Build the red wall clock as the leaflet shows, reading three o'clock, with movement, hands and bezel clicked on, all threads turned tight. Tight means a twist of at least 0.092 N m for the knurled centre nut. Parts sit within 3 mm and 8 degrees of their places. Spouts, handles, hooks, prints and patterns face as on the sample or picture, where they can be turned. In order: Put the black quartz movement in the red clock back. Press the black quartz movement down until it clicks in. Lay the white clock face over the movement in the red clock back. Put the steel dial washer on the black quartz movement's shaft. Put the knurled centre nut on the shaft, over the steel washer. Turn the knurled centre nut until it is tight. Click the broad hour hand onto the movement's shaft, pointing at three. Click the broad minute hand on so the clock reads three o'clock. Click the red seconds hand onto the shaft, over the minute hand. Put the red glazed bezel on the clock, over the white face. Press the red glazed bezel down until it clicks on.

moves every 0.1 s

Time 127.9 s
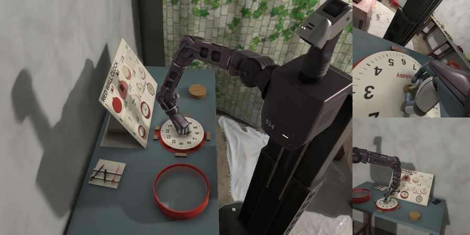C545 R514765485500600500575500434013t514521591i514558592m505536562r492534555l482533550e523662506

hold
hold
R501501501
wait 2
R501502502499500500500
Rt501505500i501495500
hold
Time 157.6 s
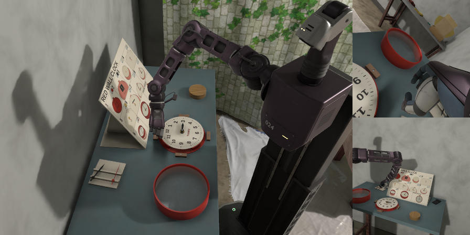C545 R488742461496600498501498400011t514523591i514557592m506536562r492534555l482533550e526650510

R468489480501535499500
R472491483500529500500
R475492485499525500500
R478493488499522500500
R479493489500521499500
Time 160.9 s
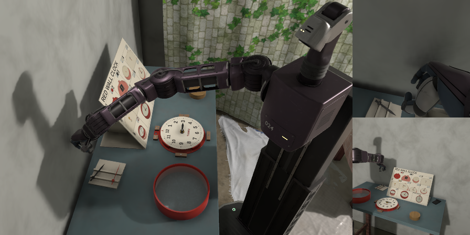C545 R421723423501600499411501545011t514523591i514557592m506536562r492534555l482533550e497666455

R501524502e499522488
R501524502e499523489
R502523502e499524490
R502522502e500524490
R502520502e500522490
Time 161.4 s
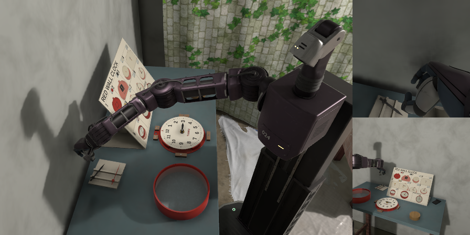C545 R421736423501600499411501545011t514523591i514557592m506536562r492534555l482533550e497678455

R502518502e499520490
R502518502e499519490
R502518502e499519490
R502518501e499519490
R502519501e499520490
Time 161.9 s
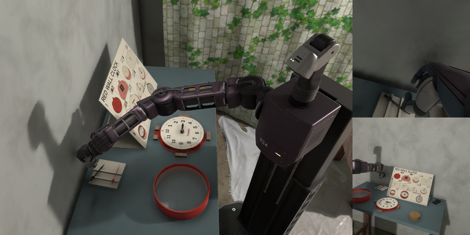C545 R421746423501600499411501545011t514523591i514557592m506536562r492534555l482533550e497687455

R501519502e499520490
R501519502e499520490
R502520502e499522490
R502518501e499520491
R502518502e499520491
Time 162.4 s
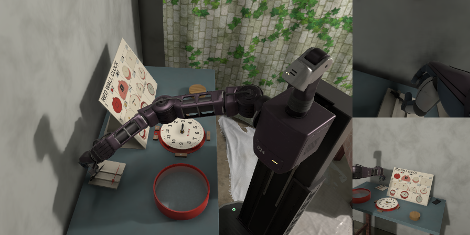C545 R421755423501600499411501545011t514523591i514557592m506536562r492534555l482533550e497697454

R501515502e499519491
R502511502e499516492
R502505502e498508493
hold
R501500502
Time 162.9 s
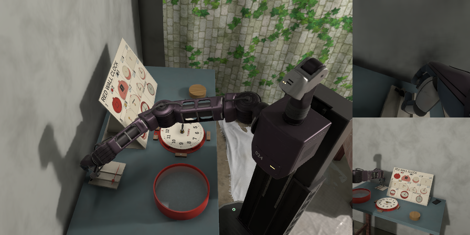C545 R421760423501600499411501545011t514523591i514557592m506536562r492534555l482533550e497703455

hold
hold
R502505501
R503509501501500501500
R503514501
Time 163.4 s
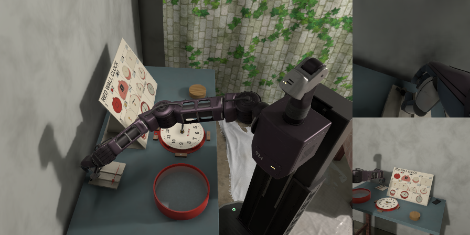C545 R421761423501600499411501545011t514523591i514557592m506536562r492534555l482533550e497704455

R503516501
R502513501
R501508501
hold
hold
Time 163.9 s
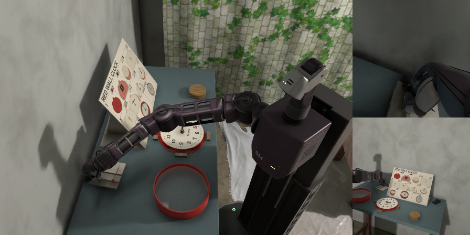C545 R421767423500600500411500545011t514523591i514557592m506536562r492534555l482533550e498706453

Rt500505500i500495500
hold
hold
Ri501495500
Ri501495500
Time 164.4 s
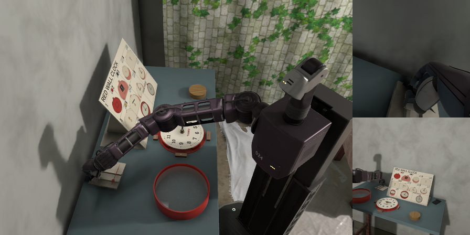C545 R421767423500600500411500545004t514527591i515551592m506536562r492534555l482533550e498706453

Rt501501500i501495500
Rt501498499i500499499
R502501502t501501498i500498498m500500499r500500499l501500499
Rt500502498i500498498m500500498r500500498l501500498
Rt500505498i501495498m500500497
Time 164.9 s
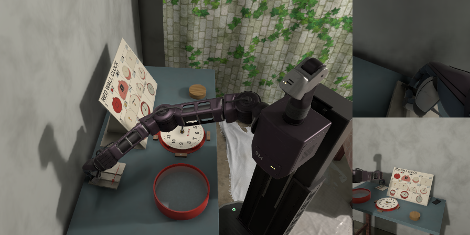C545 R421767423500600500411500545003t515527590i515548591m506536561r492534555l482533550e498707453

Rt500506498r500500498l500500498
Ri501494498m500500497r500500498l500500498
Rt500507497r500500498
Ri501493497m500500497r500500498l501500498
R502499501r500500498
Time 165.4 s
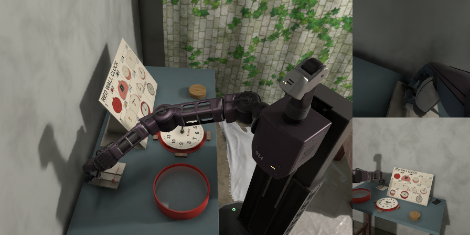C545 R421767423500600500411500545003t515527590i515547591m506536557r492534551l482533547e498706453

R502496501m500500497r500500498l501501498
R503490502
R506484502t501508497r500501498l500500498
R514480501t501507497m500501498l500500498
R521478501t501505498i501496498m500501499
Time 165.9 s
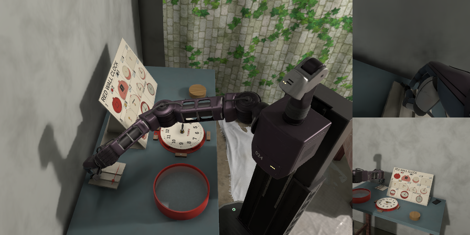C545 R424761423500600500411500545002t515528590i515547592m506537554r492534549l482534544e497704458

R526481501t501504498m500501500r499501499l500501500e500486517
R528486502t501505498e500482515
R524491502i501495498e499487508
R517495502t501506497i501494497r500501499l500501500e499493502
R509498501m500500499
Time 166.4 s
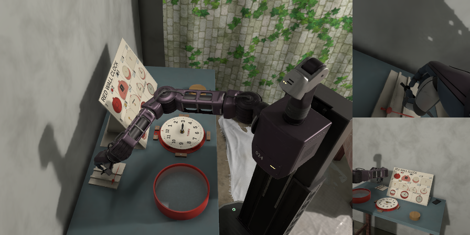C545 R436754423499600500411499545002t515528590i516547592m506538554r491535548l482535544e498697468

Rt501507497l500500499
Rt500507497
hold
hold
hold
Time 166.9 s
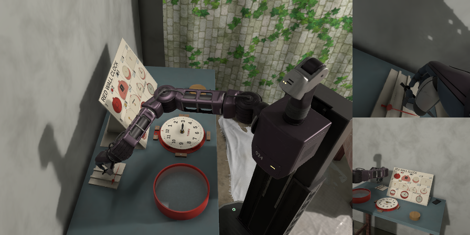C545 R437754423500600500411500545002t515528590i516547592m506538553r491536547l482535543e498696469

Rt501505498i501495497
R500501501t500504499i500496498m500500501r500500501l501500501
Rm500500502r500500502l501500502
Rm500499503
Rt501504498
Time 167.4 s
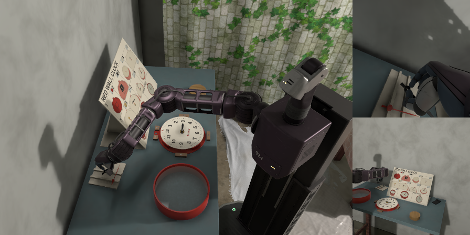C545 R436754423500600500411500545002t514528591i515547592m506538554r491536549l482535544e498696469

hold
R500499502
R500494502e498495492
R501488502e498488493
R501482501e498483492
